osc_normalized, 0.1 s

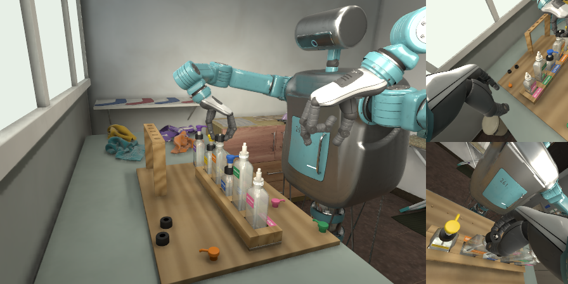R 439 -66 215, 0 0 -100, -94 33 0, 26, tips 15 25 124, 24 67 125, 6 67 125. L 386 347 312, -6 -20 -98, -95 30 0, 25, tips 15 -19 124, 15 -74 125, 7 -44 74. Base. Camera 749 745 447, -32 -90 -28, -94 33 2

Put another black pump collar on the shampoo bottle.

[-0.001, 0.000, -0.027, 0.000, 0.000, 0.000, 0.76, 0.000, 0.000, 0.000, 0.000, 0.000, 0.000, 0.000, 0.000, 0.000, 0.000, 0.000, 0.000, 0.000, 0.000, 0.000, 0.48, 0.000, 0.000, 0.000, 0.000, 0.000, 0.000, 0.000, 0.000, 0.000, 0.000, 0.000, 0.000]
